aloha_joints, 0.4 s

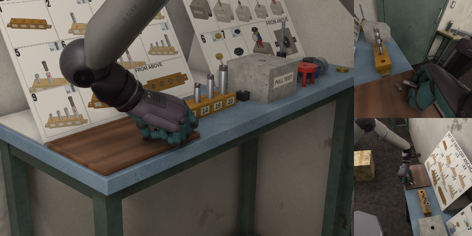R joints -2 53 4 84 142 -81 4, 515 -107 3, 13 -41 -90, -87 -48 9, 10, tips 17 29 106, 17 66 108, 6 43 74, -10 40 66, -21 39 59. Torso joints 646. Camera 87 649 364, 45 -82 -34, -88 -48 0
[-0.038, 0.931, 0.065, 1.462, 2.471, -1.420, 0.062, 0.11, 0.017, 0.029, 0.106, 0.017, 0.066, 0.108, 0.006, 0.043, 0.074, -0.010, 0.040, 0.066, -0.021, 0.039, 0.059, 0.646]

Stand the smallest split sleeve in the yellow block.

[-0.039, 0.933, 0.065, 1.461, 2.471, -1.419, 0.062, 0.02, 0.017, 0.033, 0.107, 0.019, 0.057, 0.108, 0.006, 0.043, 0.074, -0.010, 0.040, 0.066, -0.021, 0.039, 0.059, 0.646]
